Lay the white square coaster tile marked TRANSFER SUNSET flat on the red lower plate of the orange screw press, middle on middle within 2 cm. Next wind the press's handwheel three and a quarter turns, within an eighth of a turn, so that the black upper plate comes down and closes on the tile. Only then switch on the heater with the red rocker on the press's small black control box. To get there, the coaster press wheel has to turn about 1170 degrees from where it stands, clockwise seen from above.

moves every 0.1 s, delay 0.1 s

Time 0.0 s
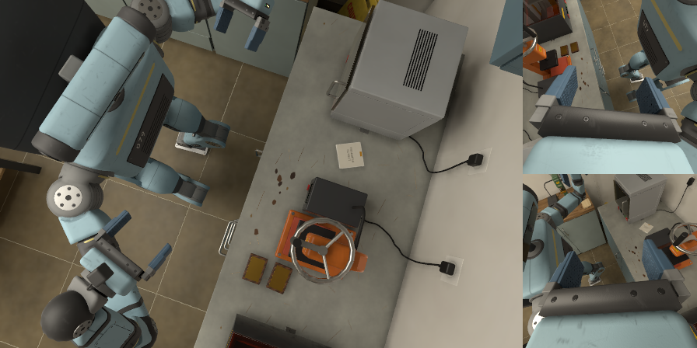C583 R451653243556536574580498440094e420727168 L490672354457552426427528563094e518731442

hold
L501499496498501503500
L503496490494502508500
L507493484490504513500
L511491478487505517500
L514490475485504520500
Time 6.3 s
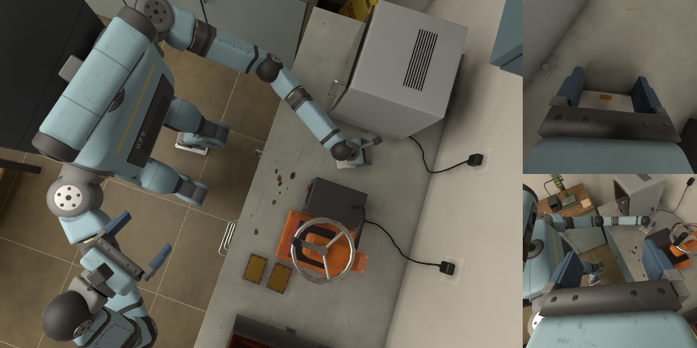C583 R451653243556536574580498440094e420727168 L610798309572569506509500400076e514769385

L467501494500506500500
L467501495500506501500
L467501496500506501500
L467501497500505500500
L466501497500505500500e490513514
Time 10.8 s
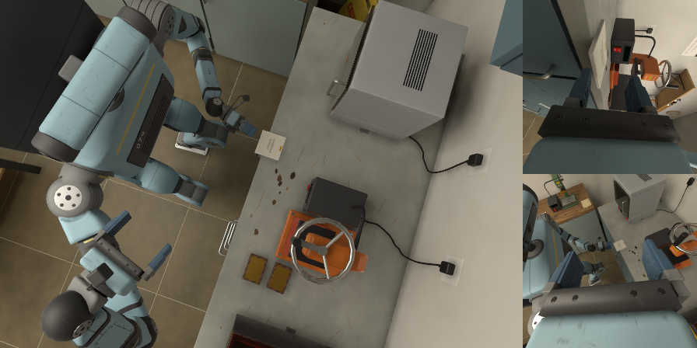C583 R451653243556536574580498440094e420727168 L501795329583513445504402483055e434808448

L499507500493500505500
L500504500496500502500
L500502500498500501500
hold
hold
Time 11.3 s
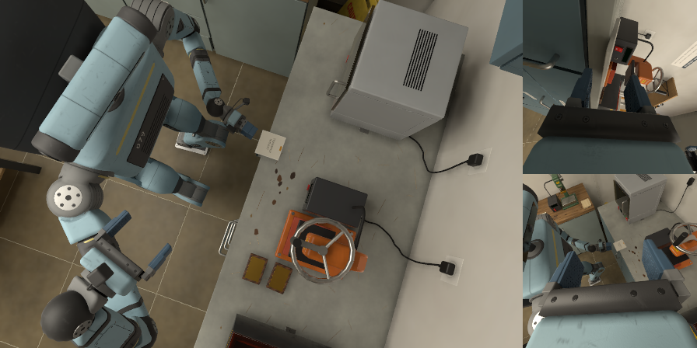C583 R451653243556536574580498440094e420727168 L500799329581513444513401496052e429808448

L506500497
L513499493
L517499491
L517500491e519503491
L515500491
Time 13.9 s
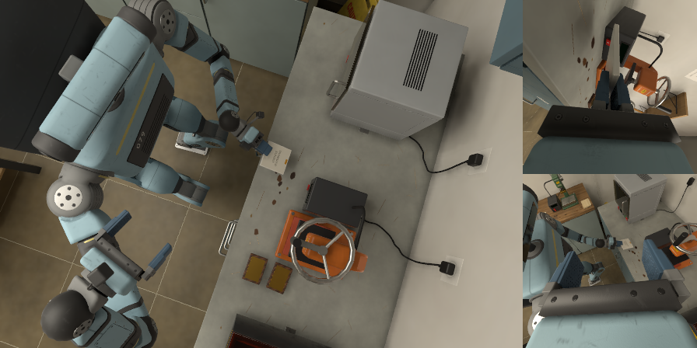C583 R451653244556536574580498440094e420727168 L514780305577533445533406488008e461812420

L492498447500500501500
L492499447499500497500
L493498447498501494500
L493499447497501492500
L495500447497500491500e500495461
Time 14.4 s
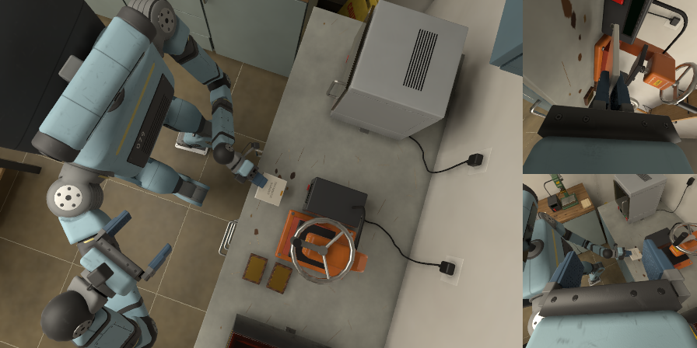C583 R451653243556536574580498440094e420727168 L509779275577531445530405489008e462814389

L497501448496500491500e502493462
L502501448496500491500
L506503450497501492500
L508503461498501494500
L507503475
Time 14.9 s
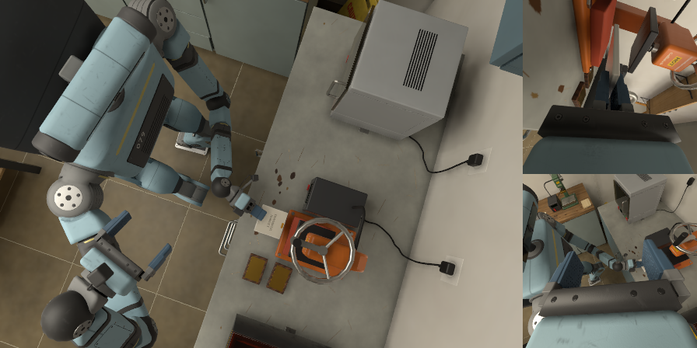C583 R451653243556536574580498440094e420727168 L509780246581516443515401494008e462810367

L504502487499500498500
L502500495
hold
hold
hold
hold
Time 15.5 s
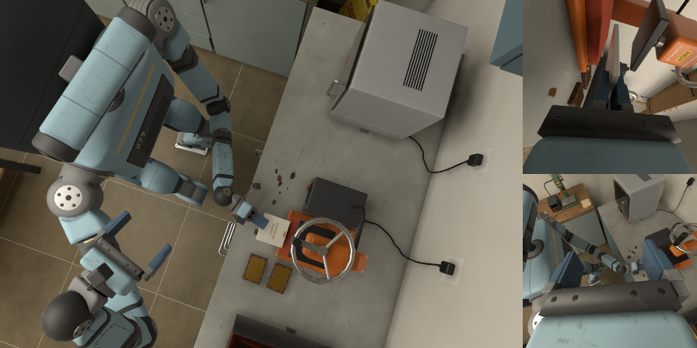C583 R451653243556536574580498440094e420727168 L511781241581513443513401496008e463807361

L508501498
L518502495
L528503491
L535505489
L534505489
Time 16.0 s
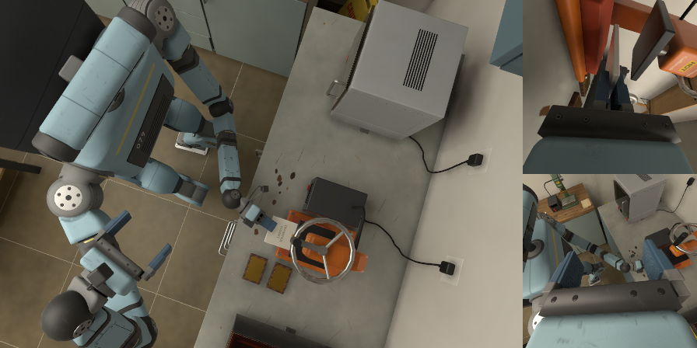C583 R451653243556536574580498440094e420727168 L520782237581513443513401496008e466805359

L528506491
L517508495
L507508498500500500538
L502505500
L500501500
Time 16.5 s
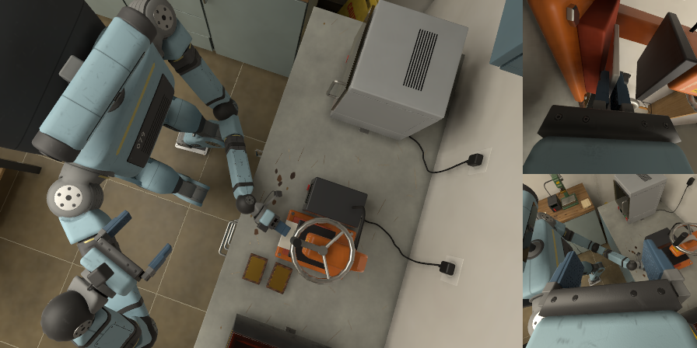C583 R451653243556536574580498440094e420727168 L531786234581513443513401495011e471801355

hold
hold
hold
Le505498502
Le518492506
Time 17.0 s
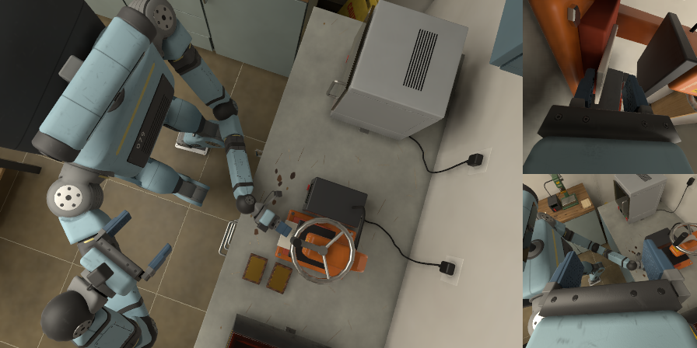C583 R451653243556536574580498440094e420727168 L531786234581513443513401496046e471801355

Le530485509
Le534481509
Le534478507
L500500499e532476506
Le531474504
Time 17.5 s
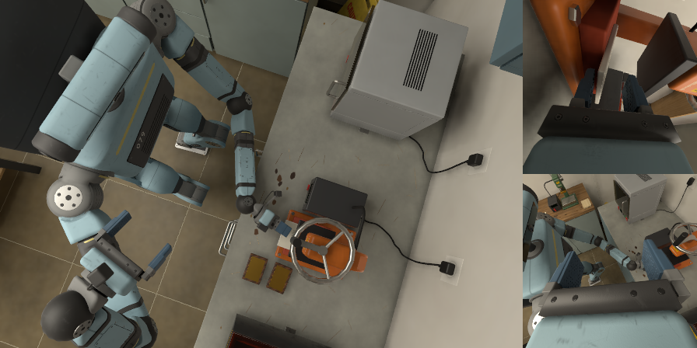C583 R451653243556536574580498440094e420727168 L531786234582513444513401496046e486793359

Le529473503
L498500502501499500500e521478501
L492500505502496500500e506492498
L485498505502491500500e494502492
L481495504502487499500
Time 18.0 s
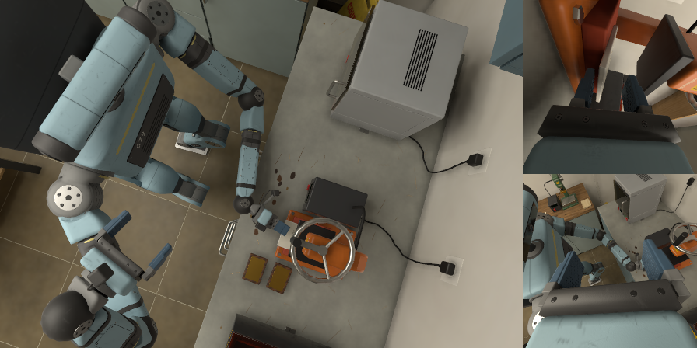C583 R451653244556536574580498440094e420727168 L529786235584514448513401495046e497782360

L486491501502486499500
L498488495501488500500e492494477
L509489492501492500500e500486479
L516494492500496500500e503487487
L520499493
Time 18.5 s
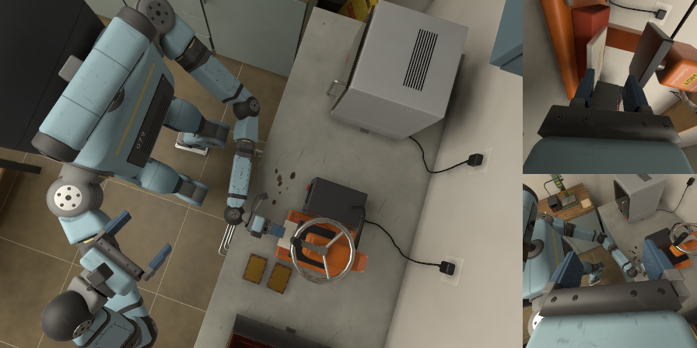C583 R451653243556536574580498440094e420727168 L527781234593514466513401495046e493780350

L522500493
L521500493
L518500493
L514500495
L507500498
